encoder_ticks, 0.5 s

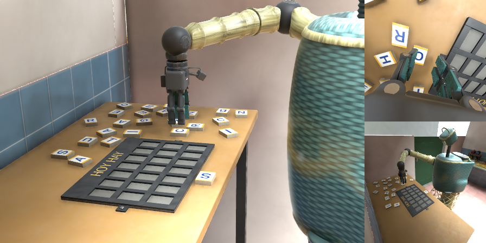R joints 103 36 83 118 100 86 -125, 610 -27 62, -1 0 -100, -45 89 1, 46. Torso joints 544. Base. Camera -321 1038 508, 62 -72 -31, -76 -65 -3
3218,2454,2995,3390,3187,3025,620,46,544,0,0,2048

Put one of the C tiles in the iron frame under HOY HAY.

3214,2467,2987,3382,3171,3020,589,46,544,0,0,2048
